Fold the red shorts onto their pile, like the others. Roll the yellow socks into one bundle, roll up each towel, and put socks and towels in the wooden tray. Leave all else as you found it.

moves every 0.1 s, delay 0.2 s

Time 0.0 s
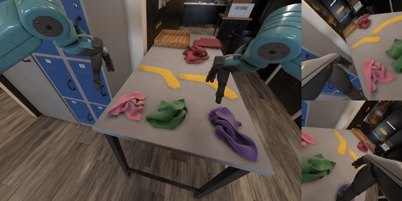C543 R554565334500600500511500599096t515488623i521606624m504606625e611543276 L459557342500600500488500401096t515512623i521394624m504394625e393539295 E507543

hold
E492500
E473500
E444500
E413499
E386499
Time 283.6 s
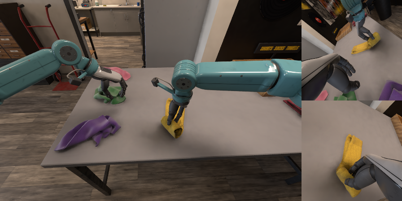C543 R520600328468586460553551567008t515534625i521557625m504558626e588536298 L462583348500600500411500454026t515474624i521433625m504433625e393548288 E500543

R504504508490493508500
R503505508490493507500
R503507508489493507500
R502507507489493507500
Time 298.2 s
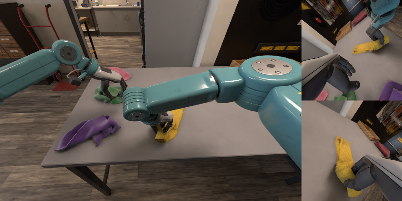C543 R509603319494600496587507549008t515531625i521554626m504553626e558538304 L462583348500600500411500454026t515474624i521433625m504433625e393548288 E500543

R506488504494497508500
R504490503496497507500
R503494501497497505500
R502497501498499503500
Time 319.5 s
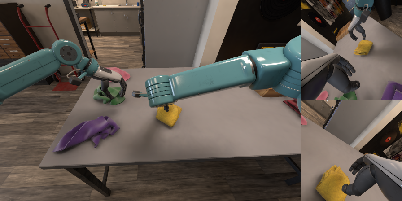C543 R520589341510598518550479584045t515517624i521576625m504577625e571526302 L463583348500600500411500454026t515474624i521433625m504433625e393548288 E500543

R493500490 B509494500
R492500489 B510493500
R492500488 B511492500
R492500488 B512492500
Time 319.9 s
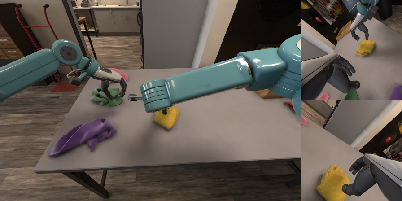C543 R517589336511598518550479584045t515517624i521576625m504577625e569527302 L463583348500600500411500454026t515474624i521433625m504433625e393548288 E500543

R491500487 B513492500
R490500487e488496500 B513491500
R491500486e489497500 B513491500
R492500486 B513491500
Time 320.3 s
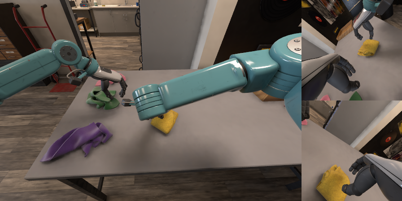C543 R513589331510598518550479584045t515517624i521576625m504577625e565527302 L463583348500600500411500454026t515474624i521433625m504433625e393548288 E500543

R491501486 B512491500
R491500487 B512492500
R491499487 B512492499
R491500488 B511492499
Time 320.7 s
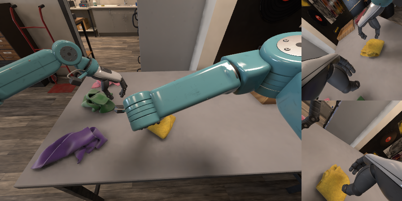C543 R509590325510598518550479584045t515517624i521576625m504577625e561527302 L462583348500600500411500454026t515474624i521433625m504433625e392548287 E500543

R493501489 B510493500
R494500490 B510494500
R493500491 B509494500
R494500492 B507495500
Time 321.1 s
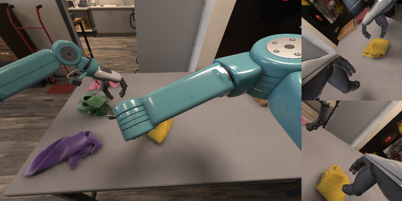C543 R506589320510598518550479584045t515517624i521576625m504577625e557528302 L462583348500600500411500454026t515474624i521433625m504433625e392548287 E500543

R496500493 B506496500
R497500495 B505497500
R498500497 B503498500
hold
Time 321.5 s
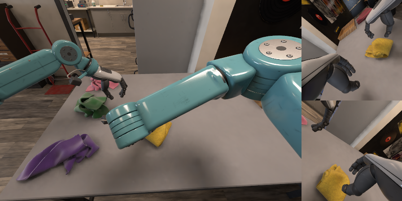C543 R504589317510598518550479584045t515517624i521576625m504577625e554529303 L462583348500600500411500454026t515474624i521433625m504433625e392548288 E500543

hold
hold
hold
hold
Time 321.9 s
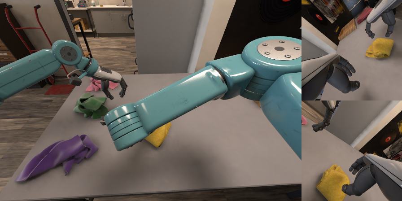C543 R504589317511598518550479584045t515517624i521576625m504577625e553529303 L463583348500600500411500454026t515474624i521433625m504433625e393548288 E500543

hold
R497503499503501498500t500495500i500505500m500504500
R494508498506501496500t500490500i500510500m500510500
R491513497508502495500e472501496
R490518498510502494500t500494500e465499493
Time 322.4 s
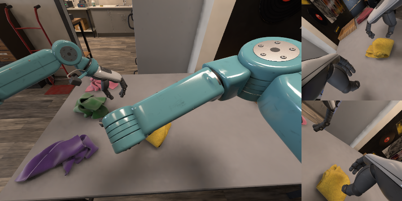C543 R503590316512597521551476583049t515515624i521579625m504579625e552529303 L462583348500600500411500454026t515474624i521433625m504433625e392548288 E500543

R493521499508501495500e473506495
R497523500
R500523501
R501523501500500500500e498521501
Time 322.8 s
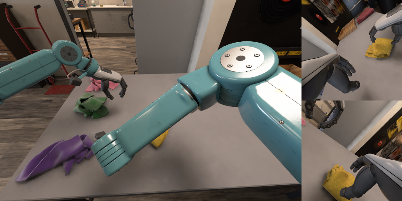C543 R500599316520593532550463578064t515507624i521586625m504587625e539532301 L463583348500600500411500454026t515474624i521433625m504433625e393548288 E500543

R501519501e502520502
R502513501e502514501
R501507501
hold
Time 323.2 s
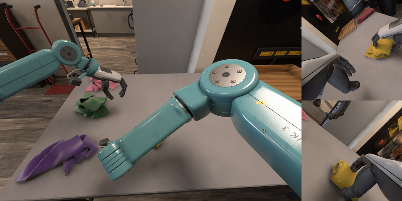C543 R500607317520593531550462578064t515507624i521586625m504587625e538539301 L462583348500600500411500454026t515474624i521433625m504433625e393548288 E500543

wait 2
Rt500507500i500493500m500494500
R501501501t500512500i500488500m500489500
Rt500512500i500487500m500488500
R501501501t500511500i500488500m500488500
